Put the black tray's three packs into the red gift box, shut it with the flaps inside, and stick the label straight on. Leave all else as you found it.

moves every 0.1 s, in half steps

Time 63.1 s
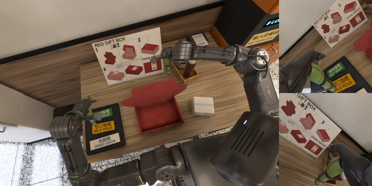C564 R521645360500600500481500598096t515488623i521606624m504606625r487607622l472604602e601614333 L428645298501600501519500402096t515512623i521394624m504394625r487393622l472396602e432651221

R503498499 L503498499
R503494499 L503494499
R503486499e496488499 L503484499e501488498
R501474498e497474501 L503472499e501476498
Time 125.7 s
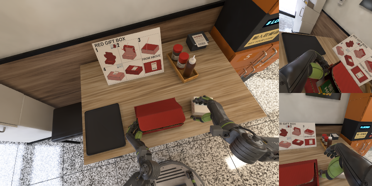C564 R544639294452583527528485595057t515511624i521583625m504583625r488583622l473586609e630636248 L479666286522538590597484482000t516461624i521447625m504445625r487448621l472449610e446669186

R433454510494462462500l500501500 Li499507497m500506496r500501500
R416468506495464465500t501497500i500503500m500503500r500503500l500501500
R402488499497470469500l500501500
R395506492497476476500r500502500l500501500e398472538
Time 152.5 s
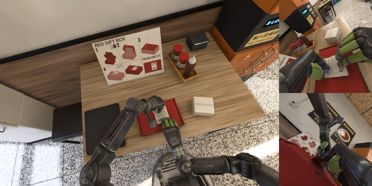C564 R513673288483547587476413543000t516539624i521550625m504549623r487547622l473549609e605678236 L507676305507599492418501443000t513460623i522453625m504451624r487450621l473447610e445632233

R499496504492500497500t501510497i500498499m500498499
R499496509483500496500t500503499i500499500m500499500 Li501495501
R497498515479500496500t500499500i500501500m500501500r500501500l500501500
R496498521476500493500t500497500i500504501m500504500r500504500l500504500 Lt500497499
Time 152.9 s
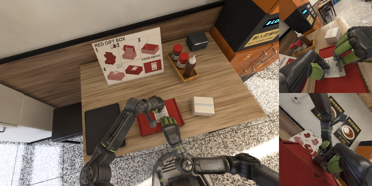C564 R513673290484558580474419553000t516535624i521551626m504550623r487548622l473550609e604678236 L507676305506600493418501443000t513459623i522451625m504451623r487450621l473447610e445632233

R497498522474500492500t500496500i500509502m500506500r500506500l500505500 Lt501491497i500500499m500500501
R497498519474500492500t500493500i500516501m500511502r500513500l499517501 Lt502484494i499504497m500501500
R497502515477502494500t500492500i500516499m500509502l499514500e482496512 Lt503483494i499505497
R498502511485500497500t500490500i500510497m500507501r500509500l499509499 Li499505497
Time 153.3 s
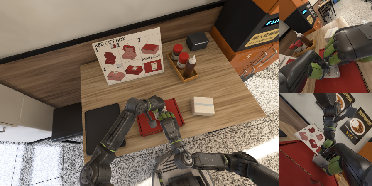C564 R512673293487571570471430565013t515533623i521563627m504560625r487559622l472564610e600677238 L507676305506600493418501443000t513457622i522452625m504451623r487450621l473447610e445632233

R501502503492500497500t500490501i500502499r500505500l500502499 Lt503484494i499505497
R503502495t500490501i500497500
R505502489t500491502 Lt503484495
R506504487t500492502 L498514496
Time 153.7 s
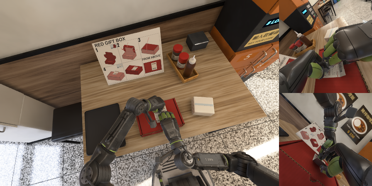C564 R512672292488573567470433568023t515525624i521564625m504563625r487564622l472566609e599678238 L507676305506600493418501443000t513456623i522452625m504451623r487450621l473447610e445632233

R506502487m500500501 Li498506497
R506498487t499499500 Lt504485495
R506496484t498499500 Lt503488496i499505498
R505494482t498499500 Li499505498m500501500
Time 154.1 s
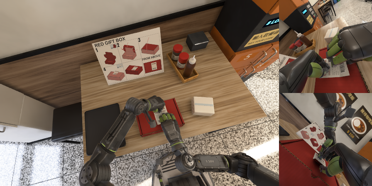C564 R513673290489573567470433568023t517525625i521563625m504563626r487564622l472566609e600678236 L507676305506600492418501443000t513455624i521451625m504450623r487450621l473447610e445632233

R506492477t497499500 Lt503490497i499504498
R505490474t497500500
R505490474 Lt503489496i499505498
R506492477t499504500
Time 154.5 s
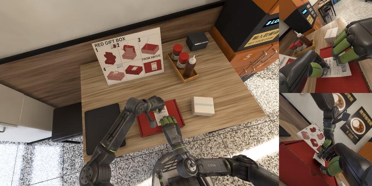C564 R514672286488573568470433567024t514525625i521563625m504563626r487564622l472566609e600679234 L507676305506600492418501443000t513455624i521451625m504450624r487450621l473447610e445632233

R506496480t501505500 Lt503488496
R505498482 Li499506497
hold
hold
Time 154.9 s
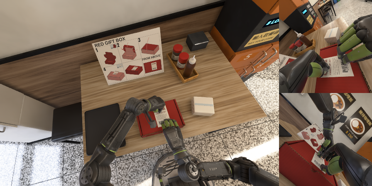C564 R515672282488573567470433568018t515530625i521563625m504563626r487564622l472566609e601680232 L507676305506600492418501443000t513455624i521451625m504449624r487449621l473447610e445632233

R502500501t500501500
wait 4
R499500502
hold
hold
hold
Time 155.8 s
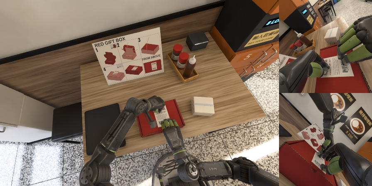C564 R515672282488573567470433568018t515530625i521563625m504563626r487564622l472566609e601680232 L507676305506600492418501443000t513455624i521451625m504449624r487449621l473447610e445632233

R528488504501496503500t500495500i500504500m500505500r500505500l500505500 L498512499
R557478509503492507500i500505500e571494516 L498508496497498501500
R579472515503490509500t500490500i500510500m500510500r500510500l500510500e596486521 L503508485497486501500
R591468518503488509500t500496500i500504500m500504500r500504500l500504500e613478518 L507508471499470502500
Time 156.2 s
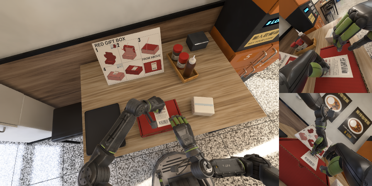C564 R527667285481571568469430565033t515523625i521571625m504571626r487572622l472574609e614678235 L507676304507600493422500437000t512455624i520451625m503449624r487449622l473447610e444632232

R596470518503488509500t500490500i500509500m500510500r500509500l500509500e624468513 L511508455497458501500
R596476521504490508500t500496500i500503500m500503500r500503500l500503500e628454511 L513508444498450499500
R597482524504492508500t500490500i500510500m500510500r500510500l500509500e628440506 L515508445498446499500
R598486530504492508500t500497500i500503500m500503500r500503500l500503500 L515508450498444499500
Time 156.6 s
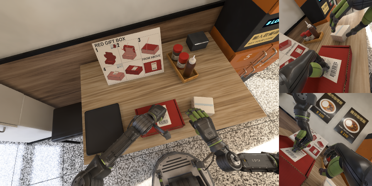C564 R545663289472568568469427561045t515517625i521577625m504577626r487578622l472580609e641668237 L509677295508600495446501416000t512455624i520451625m503448624r487449622l473447610e438633224

R598488530503492507500t500490500i500510500m500510500r500510500l501507500 L513506456497444498500i500505498
R595486527503492507500t500496499i500503500m500503499r500503500l500503500 L511506462497446498500
R583486524503494507500t500491500i500508500m500508500r500508500l501506500e593402487 L514506468498448499500t504489496
R563490518502494504500t501495500m500505500 L520506477498454499500t504493497i499503498m501502500
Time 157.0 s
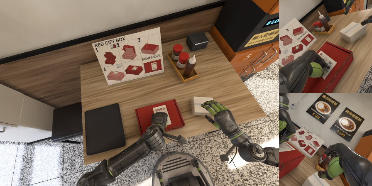C564 R567660296464565567469424557065t514507625i521586626m504587626r487587622l473588609e665648235 L513677287510599500487501401000t512455624i521451625m503449624r487449622l473447610e440638222

R537494510 L535504495497462501500t504493498i499503499
Rl499502499 L543504512497468501500t504491497i499504498
L527504535500478500500t504487495i499506497m500503499
Rl499503499 L504502551500486500500t504487495
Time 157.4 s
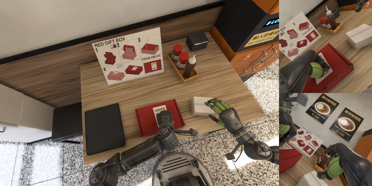C564 R570660297463565567469424557069t515505625i521589626m504589626r487590622l473588609e670642234 L519677292510599501506501400000t512456624i520452625m504450624r487449622l473447610e449643229

L489502560500490500500i500505498m500502500e517490526
L483502561500490500500i500505498e513486523
L483502561500490500500t504488496i500504498
L480502559500492500500t503492498i499502499m500500501
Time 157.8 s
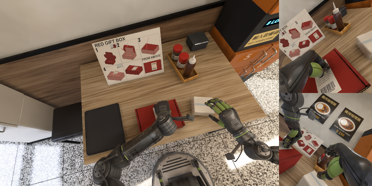C564 R570660297463565567469424557069t515505625i521589626m504589626r487590622l473590609e670642234 L516677305510599502513500401000t512456624i521452625m504450624r487449622l473447610e453641235

L467504538500494500500t503493498
L454504510t503494498i500501499
L459506482t503491497i500502499
L473506461t503492497
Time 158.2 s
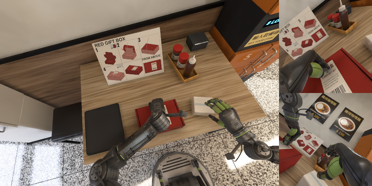C564 R570660297463565567469424557069t515505625i521589626m504589626r487590622l473590609e670642234 L510676307510599502515500401000t512457624i521452625m504450624r487449622l473447610e450640233

L491508448t503493498i500501499
R498498499502500501500 L502508446t503493498
L506506463t503492498i499502499
hold
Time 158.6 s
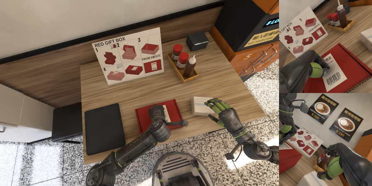C564 R569660297463564567469423556069t515505625i521589626m504589626r487590622l473590609e670642234 L510676298510599503515501401000t512457624i521452625m504449625r487449622l473447610e447641228

Lt503493498i500501499
Lt504492497i500502499
Lt503496499i500500499m501500500
Lt503499500i500498501m500499501
R499498497
R499496497 Lt502498499
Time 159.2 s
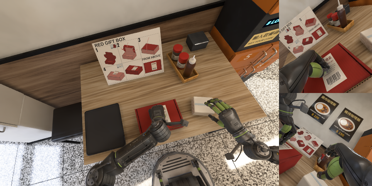C564 R569660297463564567469423556069t515505625i521589626m504589626r487590622l473590609e670642233 L509677298510599502515501401000t513457624i521450626m504449625r487449622l473447610e447641228

Lt502497499
hold
Li500501499
hold
hold
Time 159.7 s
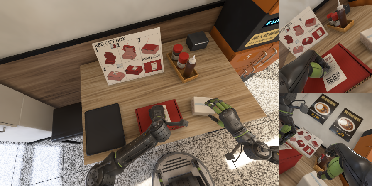C564 R570660297463564567469423556069t515505625i521589626m504589626r487590622l473590609e670642233 L510677298510600502515501401000t513457624i521451625m504449625r487449622l473447610e447641228

Lt501498499i501499500
Lt501499499
L499492494t501500499i501496501r500499500
L497468493t501504500i501490502m500496501r500496500l500496500e494482508
L483444489t501511500i501487501m500491500r500492500l499492500e482470502
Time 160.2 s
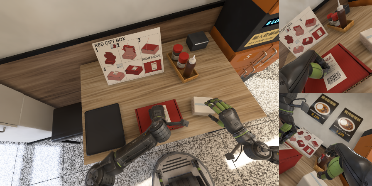C564 R569660297463564567469423556069t515505625i521589626m504589626r487590622l473590609e670642234 L509674297510599502515500401000t512459624i522450625m504448626r487448621l473446610e446640229

R499498497 L462440474503504502500t501515501i501484501m500487500r500487500l500487500e463466480
L441446458507506504500t501510500i500488500m500491500r500491500l500492500
L429456448508506506500t501511500i499488499m500489500r500488500l500489500
R498498496 L424462444508508506500i499492499m500492500r500491500l500491499
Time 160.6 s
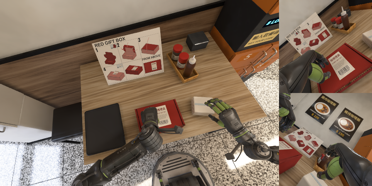C564 R570660297463564567469423556069t515505625i521589626m504589626r487590622l473590609e670642233 L500663291508600505512504401022t514472624i523434627m504436625r487436621l472435610e436633220

L422466443507510504500t500510500i499491499m500489500r500489500l501489500
L422466443507508504500t500507500i500493500r500492500l500492500
L422466443508508506500t500509500i500491500m500491500r500491500l500491500
L423464446508508506500t501508500i499492500m500492500r500491500l500491500
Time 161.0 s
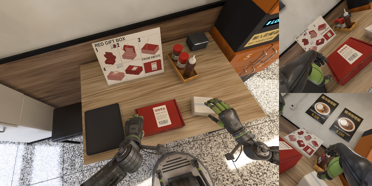C564 R569660297463564567469423556069t515505625i521589626m504589626r487590622l473590609e670642233 L481655278504599512505512401046t514483624i522423626m504423625r487423622l472421610e424623198

L423464446506508506500t501509501i499492500m500491500r500491500
L430468450506508506500t501508501i499492500m500492500r500492500l500493499
L440474457507506504500t500507500i500494500m500493500r500494500l501496499
L458482469
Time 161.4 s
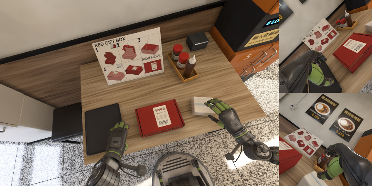C564 R569660296463564567469423556069t515505625i521589626m504589626r487590622l473590609e670642233 L466648267500599517499517401066t515494625i521412626m503412625r487412622l473411609e420608174

L483490486502502501500
hold
hold
hold
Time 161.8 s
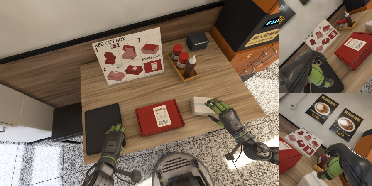C564 R569660296463564567469423556069t515505625i521589626m504589626r487590622l473590609e670642233 L464647265500598518498518402070t515496624i521411626m503410625r487411622l473411609e420605169

hold
hold
L501498503
hold
hold
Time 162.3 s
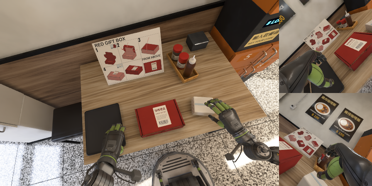C564 R569660296463564567469423556069t515505625i521589626m504589626r487590622l473590609e670642233 L463647266500598518498518402070t515496624i521411626m503410625r487411622l473411609e420606170

hold
hold
hold
hold
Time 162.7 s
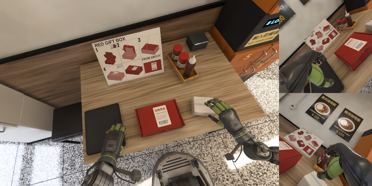C564 R569660296463564567469423556069t515505625i521589626m504589626r487590622l473590609e670642233 L463647266500598518498518402070t515496624i521411626m503410625r487411622l473411609e420606170

hold
hold
hold
hold
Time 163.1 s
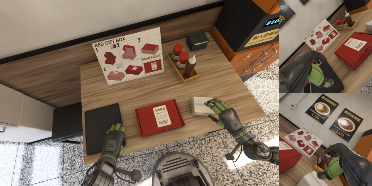C564 R569660296463564567469423556069t515505625i521589626m504589626r487590622l473590609e670642233 L463647266500598518498518402070t515496624i521411626m503410625r487411622l473411609e420606170

done
